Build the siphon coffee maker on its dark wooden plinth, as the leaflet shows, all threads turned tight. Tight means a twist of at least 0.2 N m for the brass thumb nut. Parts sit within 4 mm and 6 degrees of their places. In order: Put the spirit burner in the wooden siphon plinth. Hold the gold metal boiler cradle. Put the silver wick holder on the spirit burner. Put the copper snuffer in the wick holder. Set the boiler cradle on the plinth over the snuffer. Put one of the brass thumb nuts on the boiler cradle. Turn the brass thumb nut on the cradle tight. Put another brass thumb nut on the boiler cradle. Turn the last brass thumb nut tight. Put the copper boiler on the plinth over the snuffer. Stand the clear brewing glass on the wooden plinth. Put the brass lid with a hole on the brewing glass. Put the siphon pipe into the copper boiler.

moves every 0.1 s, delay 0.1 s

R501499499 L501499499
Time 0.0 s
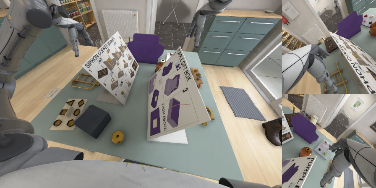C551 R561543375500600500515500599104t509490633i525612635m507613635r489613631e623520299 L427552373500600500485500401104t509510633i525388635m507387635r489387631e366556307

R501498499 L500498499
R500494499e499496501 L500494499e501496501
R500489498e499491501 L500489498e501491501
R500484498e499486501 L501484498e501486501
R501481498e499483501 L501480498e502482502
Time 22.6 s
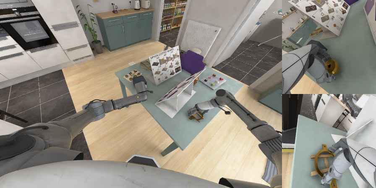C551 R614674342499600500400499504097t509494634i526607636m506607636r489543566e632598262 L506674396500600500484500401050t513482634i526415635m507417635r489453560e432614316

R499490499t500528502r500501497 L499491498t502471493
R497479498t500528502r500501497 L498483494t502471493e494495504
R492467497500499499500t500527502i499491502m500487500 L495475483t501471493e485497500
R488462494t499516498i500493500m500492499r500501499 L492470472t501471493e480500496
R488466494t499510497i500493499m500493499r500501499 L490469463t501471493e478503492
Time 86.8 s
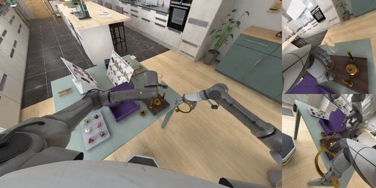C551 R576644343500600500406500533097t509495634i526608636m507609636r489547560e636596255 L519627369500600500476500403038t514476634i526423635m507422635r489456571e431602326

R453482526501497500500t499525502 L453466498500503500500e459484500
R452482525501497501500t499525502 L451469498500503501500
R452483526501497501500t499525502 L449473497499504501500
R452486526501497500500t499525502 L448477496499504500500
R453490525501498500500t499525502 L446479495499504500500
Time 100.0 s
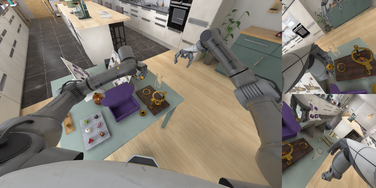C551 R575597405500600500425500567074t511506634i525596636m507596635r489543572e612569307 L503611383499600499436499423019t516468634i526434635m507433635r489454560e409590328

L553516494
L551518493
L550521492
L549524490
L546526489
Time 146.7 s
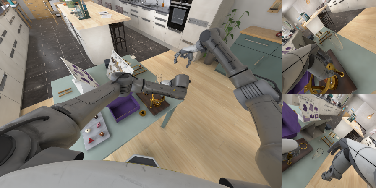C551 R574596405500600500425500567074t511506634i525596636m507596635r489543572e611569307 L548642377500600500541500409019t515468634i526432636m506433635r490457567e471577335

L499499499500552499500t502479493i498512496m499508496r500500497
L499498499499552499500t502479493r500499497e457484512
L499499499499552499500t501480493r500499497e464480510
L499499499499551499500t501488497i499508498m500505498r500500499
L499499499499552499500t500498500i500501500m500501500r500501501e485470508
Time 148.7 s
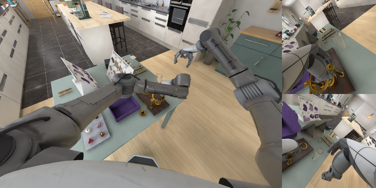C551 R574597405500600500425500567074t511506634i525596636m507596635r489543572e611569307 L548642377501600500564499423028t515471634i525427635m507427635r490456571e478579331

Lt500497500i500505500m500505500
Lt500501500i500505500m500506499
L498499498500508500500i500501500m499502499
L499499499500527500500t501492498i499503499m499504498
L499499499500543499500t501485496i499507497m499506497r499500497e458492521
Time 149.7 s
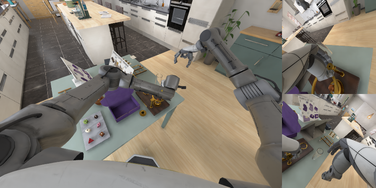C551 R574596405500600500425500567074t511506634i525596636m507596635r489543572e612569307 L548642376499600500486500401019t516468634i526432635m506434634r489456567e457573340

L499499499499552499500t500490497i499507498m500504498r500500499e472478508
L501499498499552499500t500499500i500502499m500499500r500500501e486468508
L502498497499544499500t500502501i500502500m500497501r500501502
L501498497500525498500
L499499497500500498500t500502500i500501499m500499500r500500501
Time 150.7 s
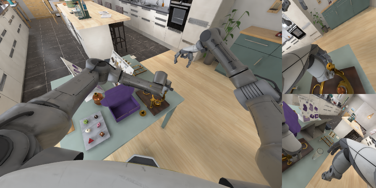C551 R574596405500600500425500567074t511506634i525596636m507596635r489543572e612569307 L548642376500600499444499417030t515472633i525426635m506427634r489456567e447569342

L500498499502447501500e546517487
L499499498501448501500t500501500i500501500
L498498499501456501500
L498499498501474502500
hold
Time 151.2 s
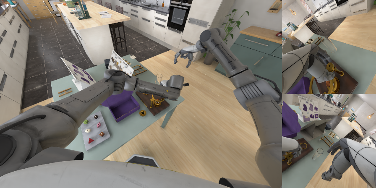C551 R574597405500600500425500567074t511506634i525596636m507596635r489543572e611569307 L548642376502600499529499404036t514475634i525424635m507423635r489456571e466578336

hold
hold
hold
hold
L499498500
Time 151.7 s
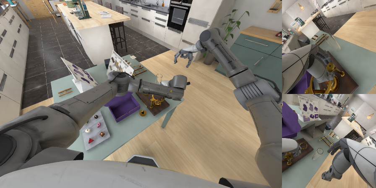C551 R574597405500600500425500567074t511506634i525596636m507596635r489543572e611569307 L548642376500600500537500407036t514475634i525424635m507423635r489456571e470578334

L498498501
L498499500
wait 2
Lm500501500
Lt500497500i500504500m500504500
Lm500505500
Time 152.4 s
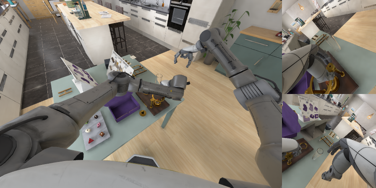C551 R574597405500600500425500567074t511506634i525596636m507596635r489543572e611569307 L547642376500600500537500407035t514475634i525424635m507424635r489456571e470578334

Lt501497500i500504500m500505500
Lt500497500i500504500m500505500
Li500504500m500505500
Lt500497500i500505500m500505500
Lt500497500i501500500m500505500
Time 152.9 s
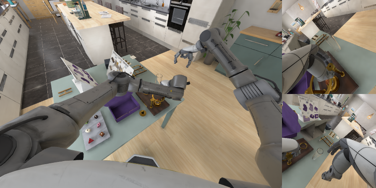C551 R574597405500600500425500567074t511506634i525596636m507596635r489543572e611569307 L547642376500600500537500407024t515471634i526430635m507432635r489456571e470578334

Lt501497500i500499500m500505500
Lt500496499i499504499m500502499
Lt502481494i498512497m499509495r500500498
L499499499t503470489i498517495m499514493r500500497
Lt503471489i498515495r500500497
L499498499500508500500t503470489i497516495m499514494r500500497e494495504
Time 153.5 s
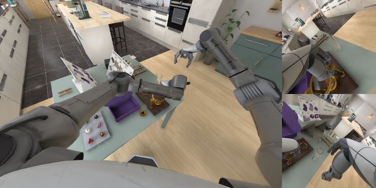C551 R574597405500600500425500567074t511506634i525596636m507596635r489543572e611569307 L547642376500600500537500407018t516468634i526433635m507435635r489456569e470578334

L499498500500517500500t503470488i497516494r500500497
L499498500500522499500t503467487i497518494m499515493r500500497
L499499500500524499500t504463484i497520493m499516492r500499497
L500499500500524499500t505460481i496522491m499516491r500499497e480490508
L501498499500524500500t504460481r500499497
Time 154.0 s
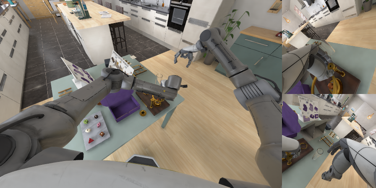C551 R574596405500600500425500567074t511506634i525596636m507596635r489543572e612569307 L547642377500600500505500400015t516467634i526432636m505439634r489455564e462576338

L501498499500524500500t504461481i497523490m501513492
L500498500500524499500t504461481i498524490m502513493r500499498
L500498499499524499500t504462481
L501498499499524499500t503461481r500499499
L504498497500517499500t503463482i496525490m499510495
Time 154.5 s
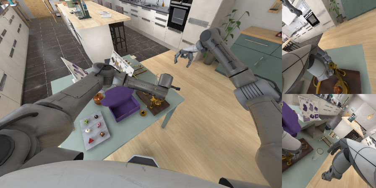C551 R574596405500600500425500567074t511506634i525596636m507596635r489543572e612569307 L547642377499600500463500407012t516465633i526431636m507442632r489454560e452571341

Lt503463482m499506496
Lt503463482i497526489m499502499
Lt503463482
L500499499500500500500t502463482
Lt502463482m500502499
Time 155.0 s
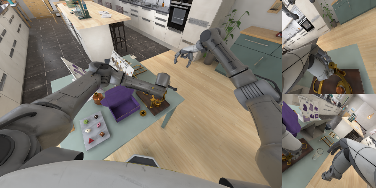C551 R574596405500600500425500567074t511506634i525596636m507596635r489543572e612569307 L547642377500600501454501411010t516464633i525431636m506446631r489454560e449570341

L501499498t502464482m500501500
L502499498t502464482i496527488m500499501
L499499499500500500500t502464482
Lt501464482
Lt501465483i497528488
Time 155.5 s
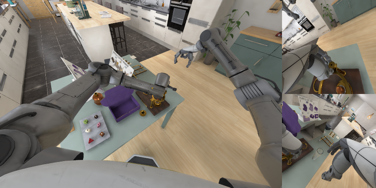C551 R574596405500600500425500567074t511506634i525596636m507596635r489543572e612569307 L546642377500600501454501411009t516463632i525430636m506446631r489454560e448571342

Lt501465483
Lt501467484i495526489m499507495
L501499498t501467484i491525490
Lt502463483i491529489m500509496
Lt502463483i495530488
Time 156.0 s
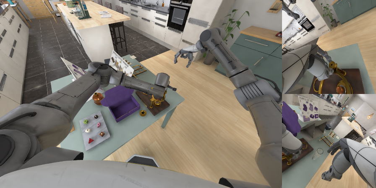C551 R574596405500600500425500567074t511506634i525596636m507596635r489543572e612569307 L546642377500600501454501411005t517463632i526430636m505453627r489454560e448571342

Lt501469486i493526490m500503499
Lt499490496i493511496m500500499
Lt499504501i499498500m500499500
Lt499504500m500498500
Lt499503500i499498500m500498500
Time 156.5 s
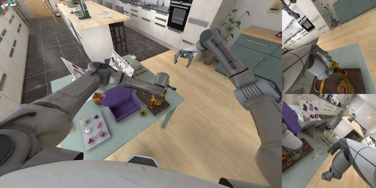C551 R574596405500600500425500567074t511506634i525596636m507596635r489543572e612569307 L545642378499600501454501411004t517462633i528430636m505454627r489454560e447570341

Lt500501500i500499500m500498500
Lt500501499i500498499m500497500
Lt499505500i500495499m499490503r500501502
Lt498510500i498492499m500480506r500501506
Lt498511501i498495500m501478507r500503507
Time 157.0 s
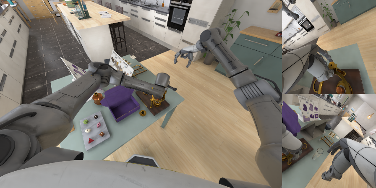C551 R574596405500600500425500567074t511506634i525596636m507596635r489543572e612569307 L546642377500600501454501411018t516469633i528425635m504445629r489454561e448570342

Lt499505501i498499500m502484504r500502507
Li499502500m502491502r500501505
Lm501496501
Lr500500502
hold
Lm500499500
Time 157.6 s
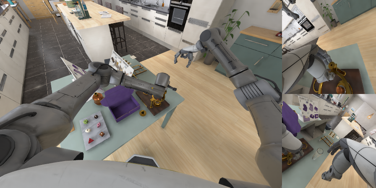C551 R574596405500600500425500567074t511506634i525596636m507596635r489543572e612569307 L546642377500600501454501411036t514476634i525423635m506424635r489457571e448571342

hold
L499498499
L501491498499501499500
L504482496
L504483496e502507498
Le500532490
Le501548483
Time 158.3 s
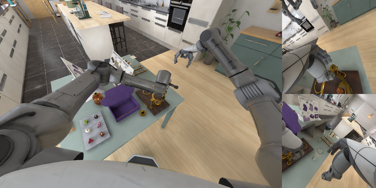C551 R574596405500600500425500567074t511506634i525596636m507596635r489543572e612569307 L548637377500600500454500411037t514476634i525423635m506423635r489457571e447570342

Le504552478
L499500499e509550475
Le513547473
Le517544471
L498500499t500501500i500499500m500499500e520540469
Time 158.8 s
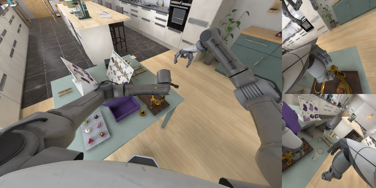C551 R574596405500600500425500567074t511506634i525596636m507596635r489543572e612569307 L548636377501600499453500412037t514476634i525423635m506423635r489457571e450595331

L487492499501501501500e507526479
L473480499501502501500e483505498
L460473498501503500500e465494508
L451473497500503500500e458494507
L447475496499503500500e455496503
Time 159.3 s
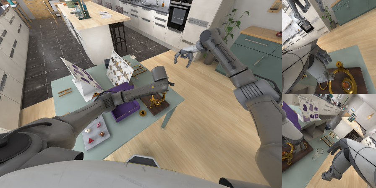C551 R574597405500600500425500567074t511506634i525596636m507596635r489543572e611569307 L538630377500600501451501413038t514476634i525422635m506422635r489457571e445605324

L447477495499503500500e454495500
L446479493499504501500
L445481492499504501500
L445482491499504500500
L445483490499503500500
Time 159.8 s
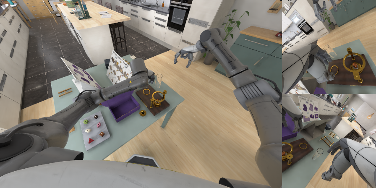C551 R574597405500600500425500567074t511506634i525596636m507596635r489543572e612569307 L511618374500600501446501416038t514476634i525422635m506422635r489457571e420603323

L444485489499503501500
L444486489499504501500
L444487488499504500500
L444488487499503500500
L444490486499503500500
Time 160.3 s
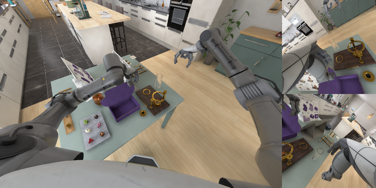C551 R574597405500600500425500567074t511506634i525596636m507596635r489543572e612569307 L482611369501600501440501420038t514476634i525422635m506422635r489457571e394599314

L444491485499504500500
L444493485499504501500
L444495484499503501500
L445497483499503500500
L445498482499504500500
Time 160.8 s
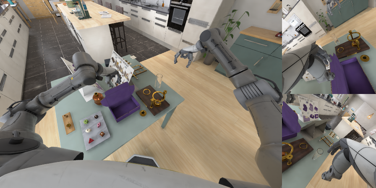C551 R574597405500600500425500567074t511506634i525596636m507596635r489543572e612569307 L453607362500600500436500424038t514476634i525422635m506422635r489457571e369590295

L446500481500504500500
L446502480500503500500
L447504480499503501500e478481454
L447505480499503501500e484485456
L448508479499503501500e488489456
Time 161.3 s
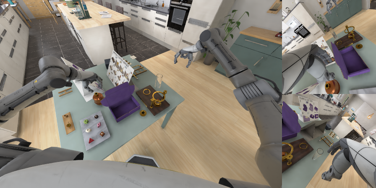C551 R574596405500600500425500567074t511506634i525596636m507596635r489543572e612569308 L424607353501600500431501428038t514476634i525422635m506422635r489457571e352577268

L449511478499503500500e492493458
L450514477499503500500e496499461
L451516477499503501500e499502465
L452519477499504501500
L453523477499504501500
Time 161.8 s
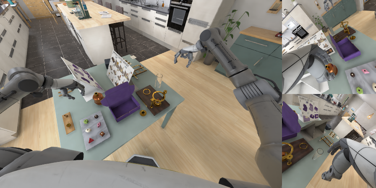C551 R574596405500600500425500567074t511506634i525596636m507596635r489543572e612569308 L397613342501600500427501432038t514476634i525422635m506422635r489457571e348575244

L455527476499503501500
L458530476499503501500
L461534477499503501500
L465538478499504501500
L469543480499504501500
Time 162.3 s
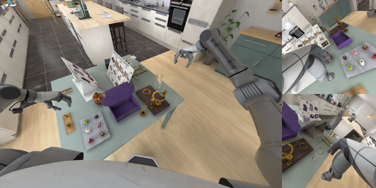C551 R575596405500600500425500567074t511506634i525596636m507596635r489543572e612569308 L373628331501600500422501437038t514476634i525422635m506422635r489457571e351579230

L474547483500503500500
L481548486500503500500
L488547490500503501500
L493538493
L497526496500502501500
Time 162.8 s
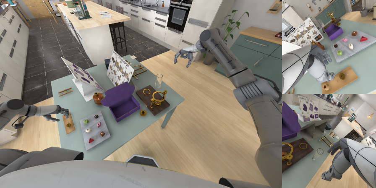C551 R575596405500600500425500567074t511506634i525596636m507596635r489543572e612569308 L361653323502600500418501442038t514476634i525422635m506422635r489457571e355589227

L500513498
hold
hold
hold
hold
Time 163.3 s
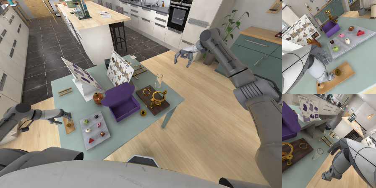C551 R575596405500600500425500567074t511506634i525596636m507596635r489543572e612569308 L360661322501600499417500444038t514476634i525422635m506422635r489457571e357592228

hold
L502498499
hold
hold
L500505497
L499512496500499501500t500497500i500503500m500503500
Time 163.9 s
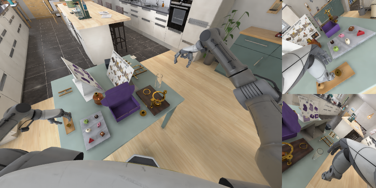C551 R575596405500600500425500567074t511506634i525596636m507596635r489543572e612569308 L360660322501600499417500444038t514476634i525422635m506422635r489457571e357592228

L499517495t500495500i500502500m500502500r500500499
L500519495500499501500t500500501i500501500m501500500r501500500
L500519497t499500500i500501500m501500500r500500501
L500517498t500493498i500505499m500504499r500500499
L501514498t500499500i500501500m500501500r499500500
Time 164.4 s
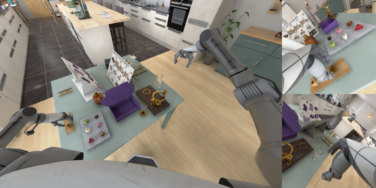C551 R575596405500600500425500567074t511506634i525596636m507596635r489543572e612569308 L359670321500600499418499443034t515474634i525425635m507424635r489457572e359596228

L501511499t500496500i500501500m500501500
L501506499t499503501i500498501m500499501r500500501
Li500499500
hold
Lt500498500i500502500m500502500
Lt501495500i500504500m500505500
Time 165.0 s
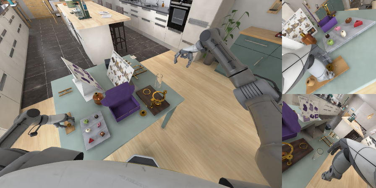C551 R575596405500600500425500567074t511506634i525596636m507596635r489543572e612569308 L359675320500600499418499443032t515473634i525426635m507425635r489457572e360599229

Lt501495500i500504500m500505500
Lt501496500i500505500m500505500
Lt500501500i500505500m500502500
Li500505500m500500499
Lt501494499i500501500m500503499r500500499
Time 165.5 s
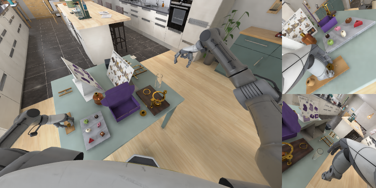C551 R575596405500600500425500567074t511506634i525596636m507596635r489543572e612569308 L359675320500600499418499443023t515469635i526431636m507430636r489457572e360598229

Lt502485497i499503499m500506498r500500497
Lt502486496
Lt501486496i499505498m499507498r500500497
Lt501487496i499506498m499508497r500500497
Lt501487497r500500497
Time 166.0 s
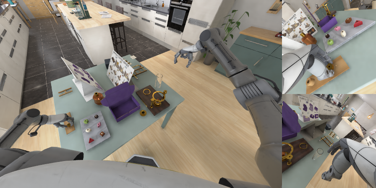C551 R575596405500600500425500567074t511506634i525596636m507596635r489543572e612569308 L359675320500600499418499442020t516467634i525432636m507431636r489457568e360598229

Lt501487496r500500497
L501497499t501487496r500499497
L501489499t501487496r500499497
L502479500t501487496r500499497
L506465503t501487496
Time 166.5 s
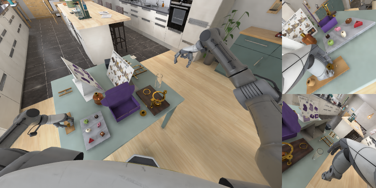C551 R575596405500600500425500567074t511506634i525596636m507596635r489543572e612569308 L359673320500600499418499442020t516467634i525432635m506431635r489456563e360598229

L510455505t501487496r500499498
L517450509t501486496i499506498
L523450512t501484495i499507497m500509496r500498499
L527452514t501482495i499508497m500510496
L530454515t501481495
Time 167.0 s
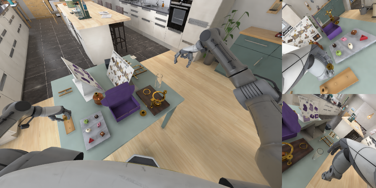C551 R575596405500600500425500567074t511506634i525596636m507596635r489543572e612569308 L366651325499600499418499442020t516467634i525432635m507431635r489454560e355588227

L534457516t501481494
L536459517t501481494
L538462517t501481494
L541464517t501481494
L543466517t501481494
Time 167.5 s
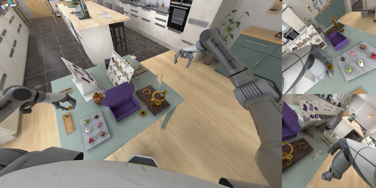C551 R575596405500600500425500567074t511506634i525596636m507596635r489543572e612569308 L383629333499600499418498443019t516467634i526432635m507431635r489453560e351581235

L545469517t501481494
L547472516t501481494
L548474516t501481494m500511496
L550477516t501481494
L551480516t501481494
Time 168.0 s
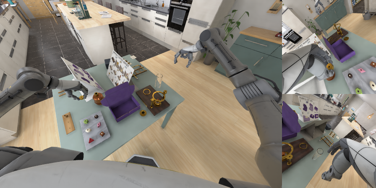C551 R575596405500600500425500567074t511506634i525596636m507596635r489543572e612569308 L407613343499600499418498442019t516467634i526432635m507431635r489453560e349576252

L552483515t501481494
L554486514t501481494
L555489513t501481494m499511495e521517550
L556492512t501481494e526522550
L557495511t501481494e531523550
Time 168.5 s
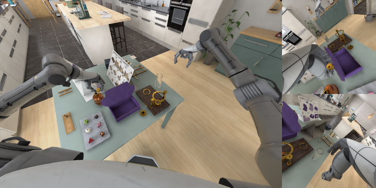C551 R574596405500600500425500567074t511506634i525596636m507596635r489543572e612569308 L434606351499600499418498442019t516467634i526432635m507431635r489453560e355577277

L557498510501500499500t500481494e535523548
L557502509t500481494e539524545
L556505508t500481494e542524542
L556509507t500481494
L556511506t500481494
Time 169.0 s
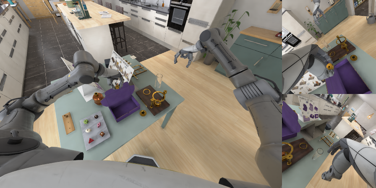C551 R574596405500600500425500567074t511506634i525596636m507596635r489543572e612569307 L464606356499600499418499442019t516467634i526432635m507431635r489453560e373588301

L556515505t500481494i499507498
L554517504t500481494
L553520502t500481494
L552523501t500481494
L550527500t500481494
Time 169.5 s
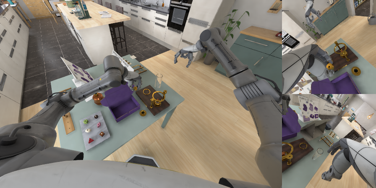C551 R574596405500600500425500567074t511506634i525596636m507596635r489543572e612569307 L492614359499600499418499442019t516467634i526432635m507431635r489453560e397598316

L548529499t500481494
L544530497t500481494
L538530496t500481494
L527525497t500481494
L515517498t500481494
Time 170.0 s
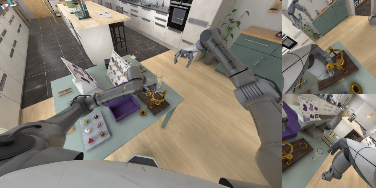C551 R574596405500600500425500567074t511506634i525596636m507596635r489543572e612569307 L516629359499600499418499442019t516467634i526432635m507431635r489453560e417608318

L506509498t500481494
Lt500481494
Lt500481494
L499500499t500481494
Lt500481494
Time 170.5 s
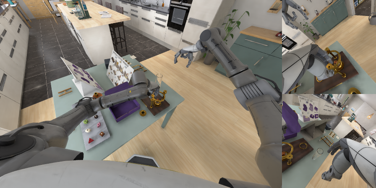C551 R574596405500600500425500567074t511506634i525596636m507596635r489543572e612569307 L521634359500600499418499442019t516467634i526432635m507431635r489453560e421610317

Lt500481494
Lt500481494
L498500499t500481494
Lt500481494
Lt500481494
Lt500481494
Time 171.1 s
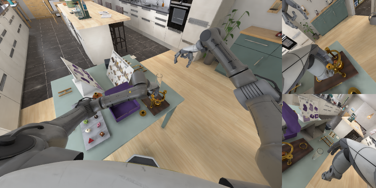C551 R574596405500600500425500567074t511506634i525596636m507596635r489543572e612569307 L520634359500600499418499442019t516467634i526432635m507431635r489453560e420611316

Lt500481494
L500500498t500481494
L500502498t500481494m499511495
L500504497t500481494
L500505497t500481494
L500505497t500481494
L500505498t500481494
